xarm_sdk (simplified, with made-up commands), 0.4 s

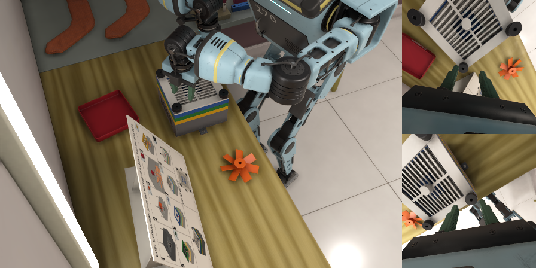R 327 -105 175, 0 0 -100, -64 -77 0, 48. L 511 -6 200, 0 -1 -100, -32 95 -1, 47. Base. Camera 1068 720 1240, -39 -44 -81, -76 65 0
right.set_servo_cartesian([327.1, -105.4, 174.8, 180.0, -0.3, -39.5])
right.set_gripper_position(373)
left.set_servo_cartesian([510.6, -6.3, 200.1, -179.6, -0.4, -161.6])
left.set_gripper_position(367)
base.move(0.0, 0.0, 0.0)

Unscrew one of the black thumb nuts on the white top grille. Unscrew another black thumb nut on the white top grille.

right.set_servo_cartesian([327.3, -105.7, 174.2, 180.0, -0.3, -39.5])
right.set_gripper_position(376)
left.set_servo_cartesian([529.8, -11.5, 176.6, -179.8, 0.0, -202.2])
base.move(-0.1, 0.2, 0.0)
